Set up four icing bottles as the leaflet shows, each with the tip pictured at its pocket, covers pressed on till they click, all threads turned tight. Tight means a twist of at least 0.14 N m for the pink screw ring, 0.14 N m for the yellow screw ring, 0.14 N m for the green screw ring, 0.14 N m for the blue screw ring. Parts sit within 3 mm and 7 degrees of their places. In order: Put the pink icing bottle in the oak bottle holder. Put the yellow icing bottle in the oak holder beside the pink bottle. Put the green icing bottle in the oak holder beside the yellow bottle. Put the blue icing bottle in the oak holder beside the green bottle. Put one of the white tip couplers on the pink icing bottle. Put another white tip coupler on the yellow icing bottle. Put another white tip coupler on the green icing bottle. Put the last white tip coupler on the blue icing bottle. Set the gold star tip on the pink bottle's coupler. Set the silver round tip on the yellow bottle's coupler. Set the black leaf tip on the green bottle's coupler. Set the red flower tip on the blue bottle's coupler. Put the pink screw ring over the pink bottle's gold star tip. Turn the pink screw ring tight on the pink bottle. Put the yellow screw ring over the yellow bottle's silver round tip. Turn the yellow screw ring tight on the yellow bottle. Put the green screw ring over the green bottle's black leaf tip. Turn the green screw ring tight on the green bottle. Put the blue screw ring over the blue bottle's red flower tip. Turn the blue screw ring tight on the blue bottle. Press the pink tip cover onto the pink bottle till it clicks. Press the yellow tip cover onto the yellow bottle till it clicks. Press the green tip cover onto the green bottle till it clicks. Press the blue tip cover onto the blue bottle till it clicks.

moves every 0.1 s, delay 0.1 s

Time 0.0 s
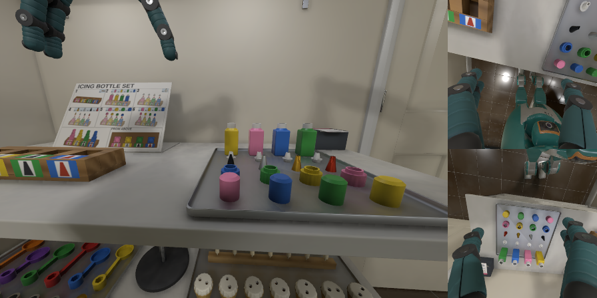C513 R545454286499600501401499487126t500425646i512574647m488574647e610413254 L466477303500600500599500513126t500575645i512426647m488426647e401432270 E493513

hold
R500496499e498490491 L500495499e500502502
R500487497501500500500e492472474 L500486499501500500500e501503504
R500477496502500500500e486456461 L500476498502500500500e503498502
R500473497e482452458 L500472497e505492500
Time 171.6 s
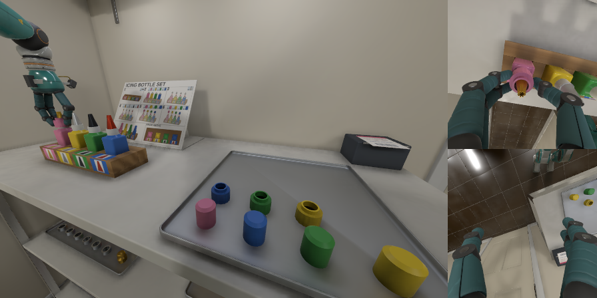C520 R607460233501600501422500563126t500425646i512574647m488574647e586416162 L364522373500600500596500471029t500524645i512476646m488478646e385449303 E539520

L500501500501544500500i500514496m500512496
L500500500501533500500t500486495i500512496m500510497
L500500500500518500500t500489497i500510498m500508498
L500500500500506500500i500510497
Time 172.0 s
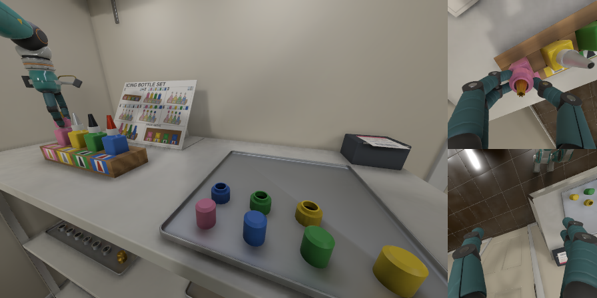C520 R607460233501600501422500563126t500425646i512574647m488574647e586416162 L364522373500600500559500419029t500523645i512476646m488478646e385449302 E539520

hold
Lt500488496
Lt500491497i500507498m500506498
Lt500497499i500503499m500502499
Lt500501500i500499500m500499500
L500500500500498500500t500502500i500498500m500498500
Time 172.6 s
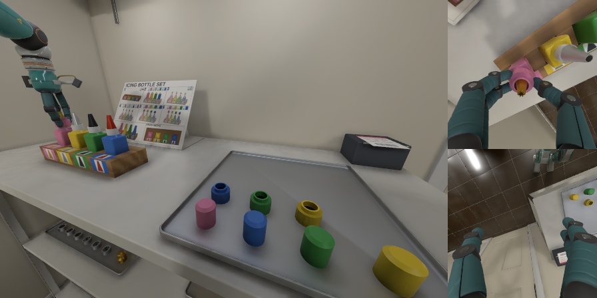C520 R607460233501600501422500563126t500425646i512574647m488574647e586416162 L364522373500600500555500416030t500524646i512476646m488477646e385449302 E539520

L500500500500494500500t500503500i500497500m500497500
L500500500499482500500t500503500i500496500m500496500
L500500500499469500500i500498500m500497500
L501501501500457500500t500502500
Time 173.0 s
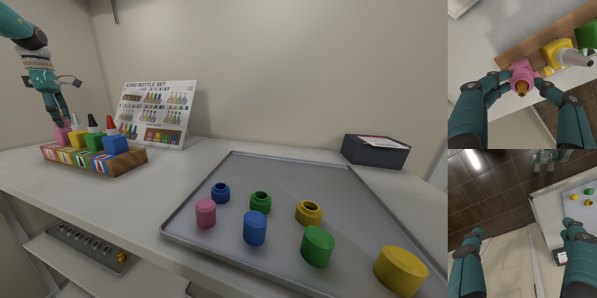C520 R607460233501600501422500563126t500425646i512574647m488574647e586416162 L364522373500600500565500424037t500528646i512473647m488474646e385449303 E539520

L501500501500450500500
L500499500499447499500
L500500500499445499500
L500501500499445500500
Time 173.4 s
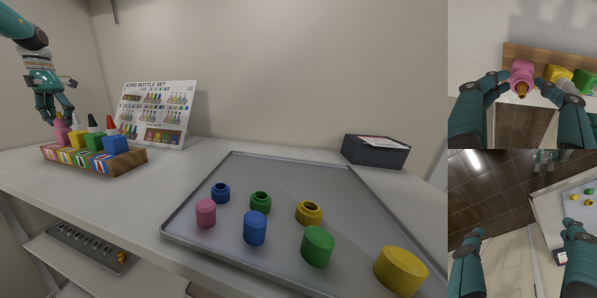C520 R607460233501600501422500563126t500425646i512574647m488574647e586416162 L364522373500600500599500485040t500529646i512472647m488473646e385449303 E539520

L500500500499446500500
L500499501499446500500
L500500501499446499500
L500501500499445499500
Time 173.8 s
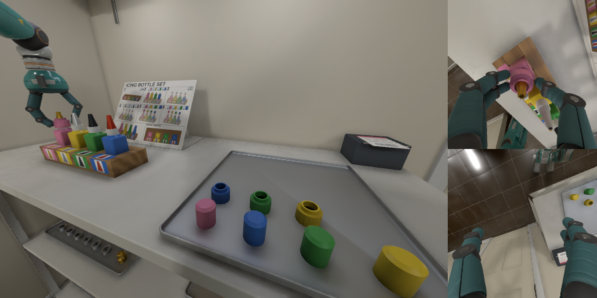C520 R607460233501600501422500563126t500425646i512574647m488574647e586416162 L364522373500600500578500562040t500530646i512472647m488473646e385449303 E539520

L500500500499445500500
L500500501499446500500
L500500500499446500500
L499500500499446500500
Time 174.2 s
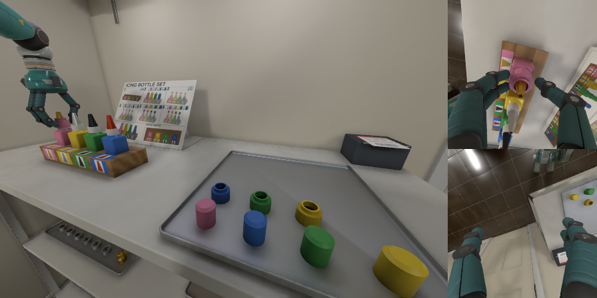C520 R607460233501600501422500563126t500425646i512574647m488574647e586416162 L364522373500600500508500600040t500530646i512472647m488473646e385450303 E539520

L499500500500446500500
L499500500499446500500
L500500500499445500500
L500500500499445499500
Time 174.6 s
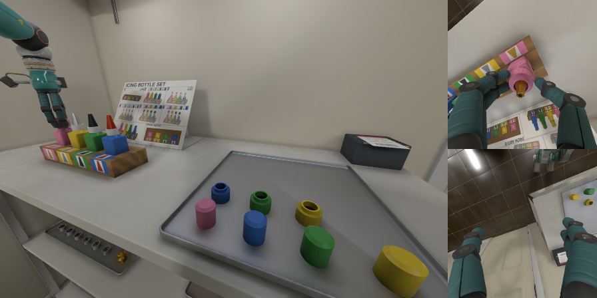C520 R607460233501600501422500563126t500425646i512574647m488574647e586416162 L363522373500600500433500574040t500530646i512472647m488473646e385450303 E539520

L500500500499446499500
L500500499499446500500
L499500499499446500500
L499500499499445500500
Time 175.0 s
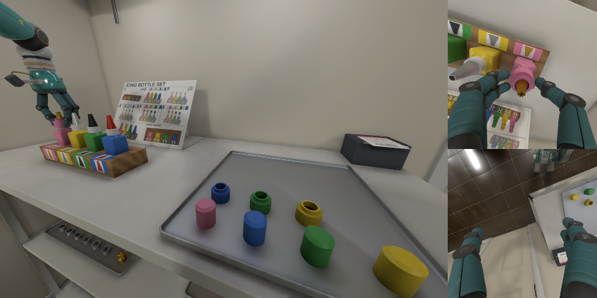C520 R607460233501600501422500563126t500425646i512574647m488574647e586416162 L364522373500600500400500502040t500530646i512472647m488473646e385450303 E539520

L500500500499445500500
L500500500500446500500
L500500500500447499500
L501500499499453499500
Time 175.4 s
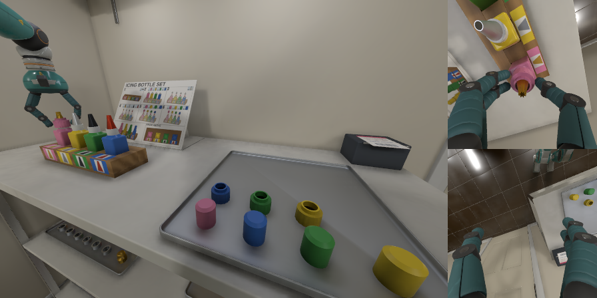C520 R607460233501600501422500563126t500425646i512574647m488574647e586416162 L363522373500600500431500428040t500530646i512472647m488473646e385449303 E539520

L501500499499462500500t500495500i500504500m500504500
L500500500500476500500t500494500i500505500
L500500500500488500500i500505500m500504500
L500500500500495500500t500499500i500505500m500504500
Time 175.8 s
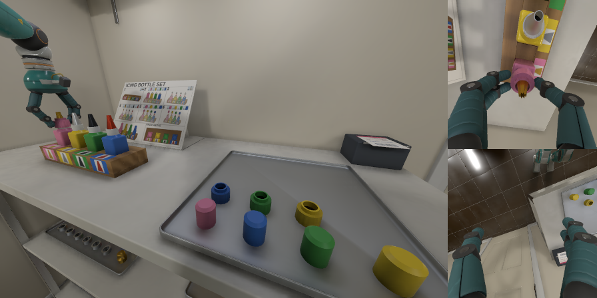C520 R607460233501600501422500563126t500425646i512574647m488574647e586416162 L364522373500600500480500402034t500526646i512475647m488475646e385449303 E539520

L500500500500498500500i500501500m500504500
Lm500505500
L500500500500502500500i500499500m500505500
L500500501500514500500t500490497i500507498m500505498
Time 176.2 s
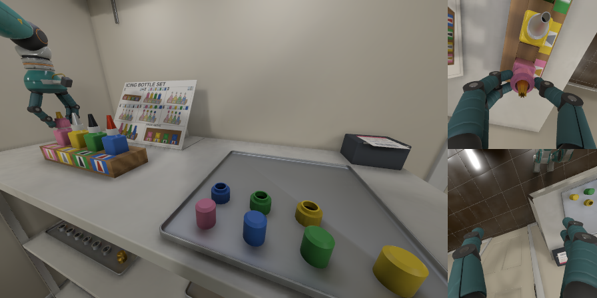C520 R607460233501600501422500563126t500425646i512574647m488574647e586416162 L363522373500600500485500401032t500527646i512477647m488478647e385449303 E539520

L500500501500527500500t500481493i500514496m500511496
L500500500501541500500t500483495i500512497m500509497
L500500500501550500500t500484494i500512496m500511496
L500500500501554500500t500482494i500514496m500513496
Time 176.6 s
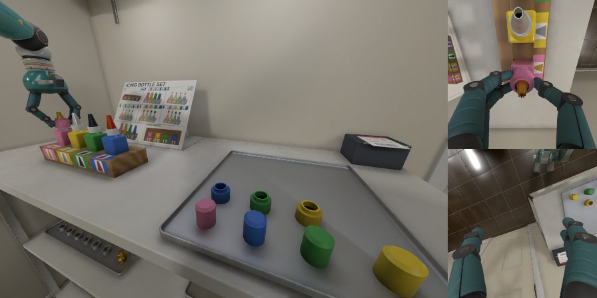C520 R607460233501600501422500563126t500425646i512574647m488574647e586416162 L363522373500600500449500414028t500524645i512478646m488479646e385449303 E539520

L500500500501555501500t500480493i500516495m500515495
L500500500501556501500t500478491i500517494m500516494
L500500501501555501500t500477491i500518494m500517494
L500500501501555500500
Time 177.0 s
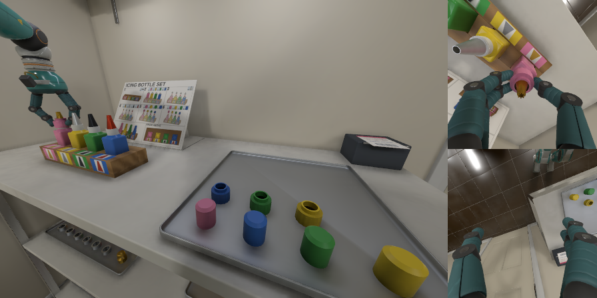C520 R607460233501600501422500563126t500425646i512574647m488574647e586416162 L363522373500600500402500479028t500524645i512478646m488479646e385449303 E539520

L500500500501555500500
L500500500501555501500
L500500500501555501500
L500500501501555501500
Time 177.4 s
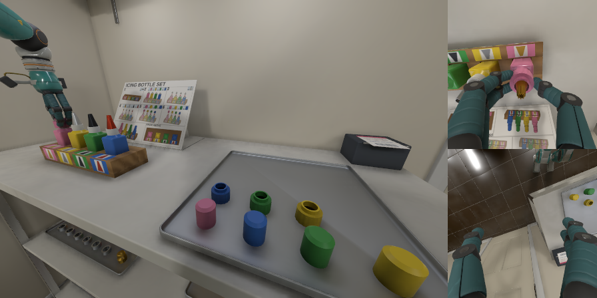C520 R607460233501600501422500563126t500425646i512574647m488574647e586416162 L364522373501600500418500557028t500523645i512478646m488479646e385450303 E539520

L500500501501556501500
L500500500501556501500
L500500500501555500500
L500500500501555500500
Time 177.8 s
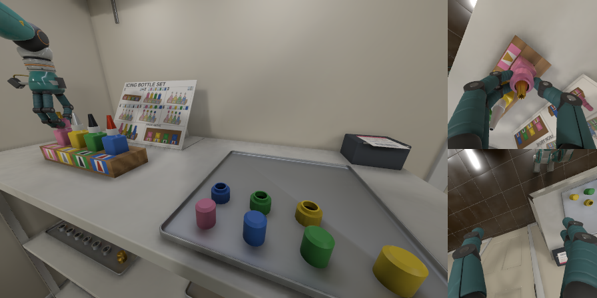C520 R607460233501600501422500563126t500425646i512574647m488574647e586416162 L364522373500600500487500599028t500523645i512478646m488479646e385450303 E539520

L501500501501555500500
L501500501502555500500
L500500500502555500500
L500500500501555500500
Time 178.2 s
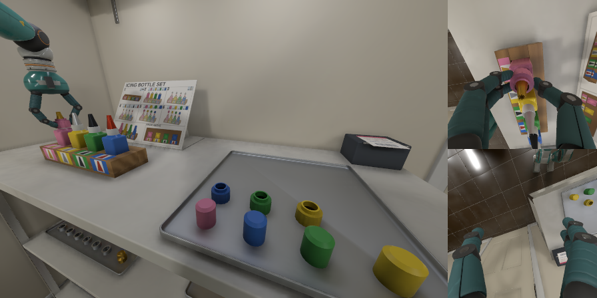C520 R607460233501600501422500563126t500425646i512574647m488574647e586416162 L364523373500600500564500577028t500523645i512478646m488479646e385450303 E539520

L501500500501555500500
L501500500501556500500
L500500500501554500500
L500500500501547500500
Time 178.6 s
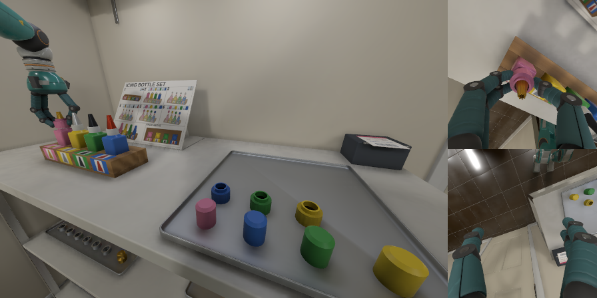C520 R607460233501600501422500563126t500425646i512574647m488574647e586416162 L364523373500600500600500504028t500523645i512478646m488479646e385449303 E539520

L500500500501540500500
L500500500500532500500
L500500501500524500500
L501500502501514499500i500520493m500514495
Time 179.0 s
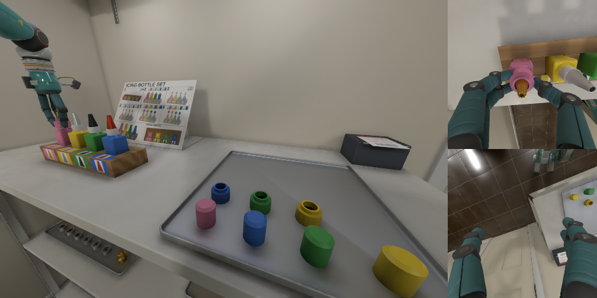C520 R607460233501600501422500563126t500425646i512574647m488574647e586416162 L363523373499600500585500447027t500524645i512477647m488481646e385449303 E539520

hold
hold
Lt500483494i500516495m500508497
Lt500494498i500506499m500503499
Lt500501500i500499500m500499500
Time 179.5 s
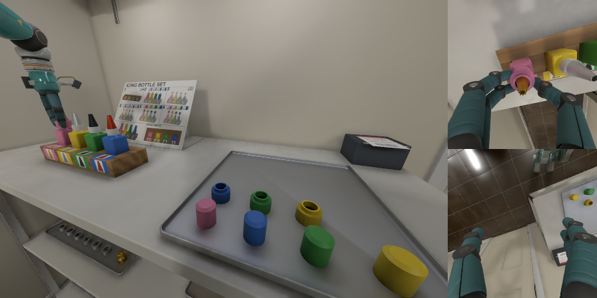C520 R607460233501600501422500563126t500425646i512574647m488574647e586416162 L363523373500600500578500438026t500524645i512477647m488483645e385449303 E539520

Lt500502500i500498500m500498500
Lt500503500i500497500m500496500
L501501501500500500500t500504500i500496500m500495500
Lt500505500i500496500m500490501
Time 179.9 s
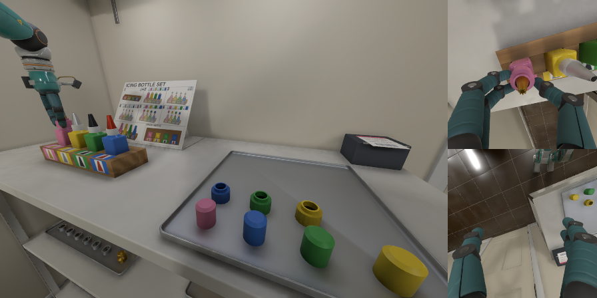C520 R607460233501600501422500563126t500425646i512574647m488574647e586416162 L363522373500600500578500437031t500526645i512474647m488481645e385449303 E539520

Lt500503500i500498500m500489501
hold
Lm500497500
L500500500
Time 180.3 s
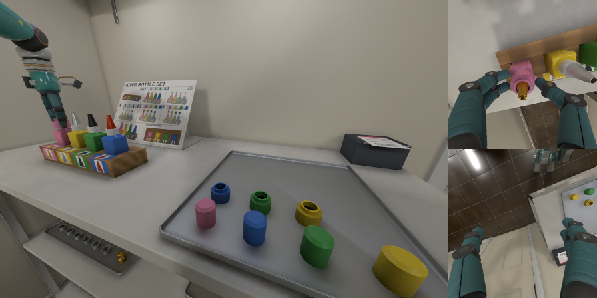C520 R607460233501600501422500563126t500425646i512574647m488574647e586416162 L364523373500600500578500437042t500530645i512471647m488471646e385449303 E539520

hold
Lm500501500
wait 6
L499500500e498503500
Le497503500
L500500499t500501500i500499499m500499500
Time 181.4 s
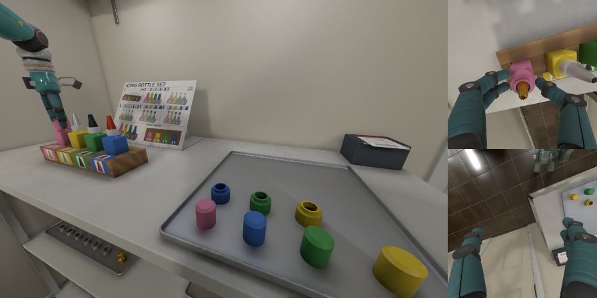C520 R607460233501600501422500563126t500425646i512574647m488574647e586416162 L363523373500600500578500437042t500530645i512471647m488471646e384450303 E539520

L500493499
L500480500e503494499
L500464500e502492498
L500453499e500493496
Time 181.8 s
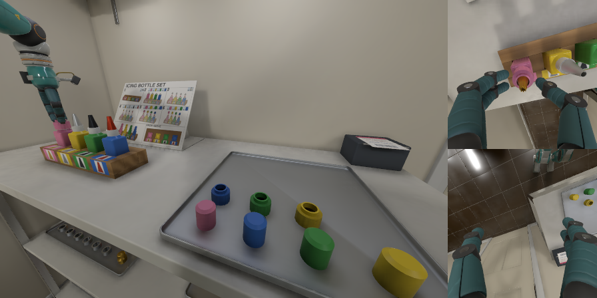C520 R607461233501600501422500563126t500425646i512574647m488574647e586416162 L363518373500600500578500437044t500531645i512470646m488470646e384449302 E539520

L505454496e494496492
L513457493
L529461487500498499500
L544475480
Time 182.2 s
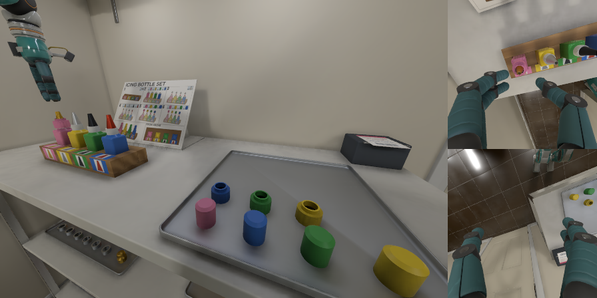C520 R607459234501600501423500563126t500425646i512574647m488574647e586416163 L368500373500600500578500438044t500531645i512470646m488470646e384444300 E539520

L549493478499498500500
L551505479499497500500
L551509480500497500500
L550510479500497499500
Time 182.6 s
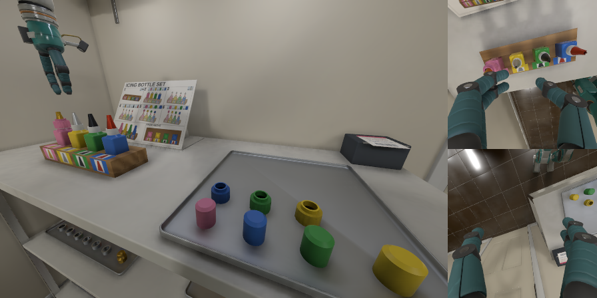C520 R607460233501600501422500563126t500425646i512574647m488574647e586416162 L388498363499600500581501441044t500531645i512470646m488470646e380437289 E539520

L550510479
L549510479499498499500e499500498
L549511480499497499500e499503502
L549511480500497499500
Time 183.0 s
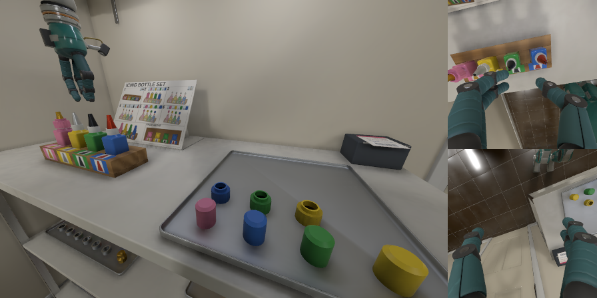C520 R607460233501600501422500563126t500425646i512574647m488574647e586416162 L410502353500600500583500444044t500531645i512470646m488470646e379435285 E539520

L548511479500497500500
L548511479
L549511479499498499500
L548510480499497499500
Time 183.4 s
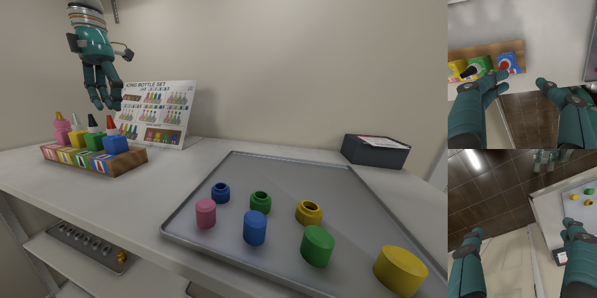C520 R607460233501600501422500563126t500425646i512574647m488574647e586416162 L431507344500600500585500447044t500531645i512470646m488470646e380437289 E539520

L548510480500497500500
L548511479500497500500
L548511479500497499500
L549511480500497499500
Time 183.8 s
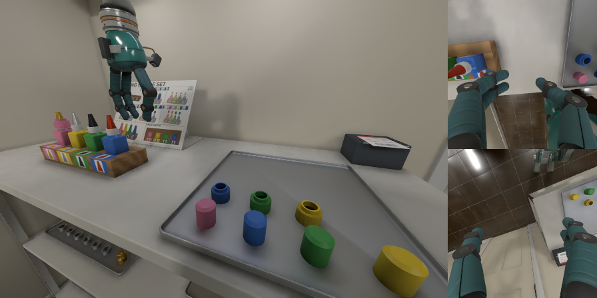C520 R607460233501600501422500563126t500425646i512574647m488574647e586416162 L453512335500600500587500451044t500531645i512470646m488470646e385444301 E539520

L549511480500497500500
L548511480499497500500e537529536
L549510480e540524532
L549510479500498500500e545526530
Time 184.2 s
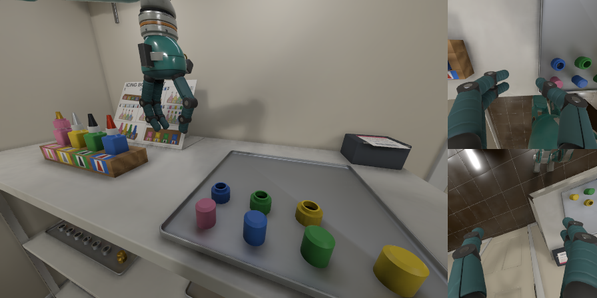C520 R607460233501600501422500563126t500425646i512574647m488574647e586416162 L474517326500600500589500454044t500531645i512470646m488470646e398457316 E539520

L548510479500497500500e549525526
L548512479500497500500e551522521
L549510480500497499500
L549511480500497499500
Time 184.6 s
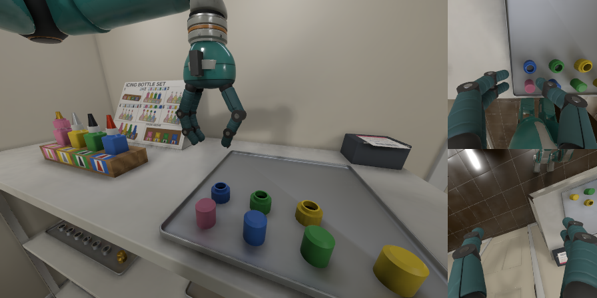C520 R607459233501600501422500563126t500425646i512574647m488574647e586416162 L496521317500600500591500458044t500531645i512470646m488470646e419467328 E539520

L549512480500498500500
L549510480500498500500
L548512479500497499500
L547514479500497499500
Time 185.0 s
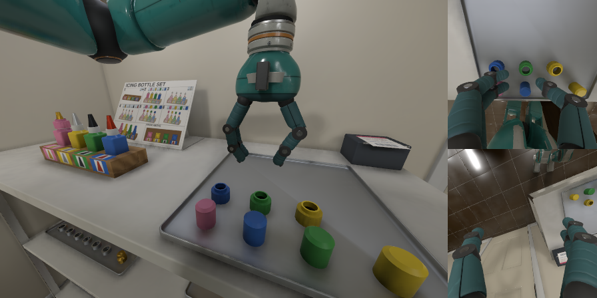C520 R607460233501600501422500563126t500425646i512574647m488574647e586416162 L517526308500600500592500461044t500531645i512470646m488470646e443475331 E539520

L541516483
L533516487500499499500
L521514491
L511510495500499499500
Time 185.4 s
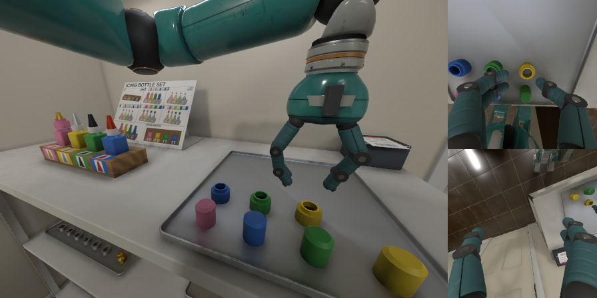C520 R607460233501600501422500563126t500425646i512574647m488574647e586416162 L534533301500600500593500464044t500531645i512470646m488470646e462480328 E539520

L504507498
L501505500
hold
hold
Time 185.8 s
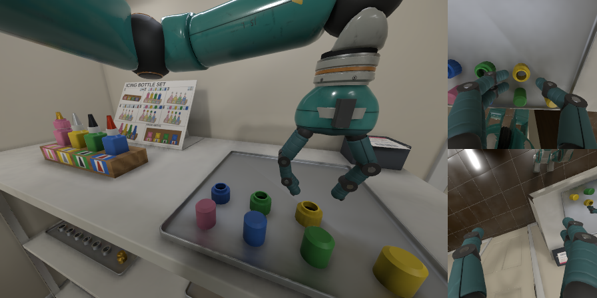C520 R607460233501600501422500563126t500425646i512574647m488574647e586416162 L535536300500600500593500464044t500531645i512470646m488470646e465482327 E539520

hold
L499512499
L499524499
L499528498
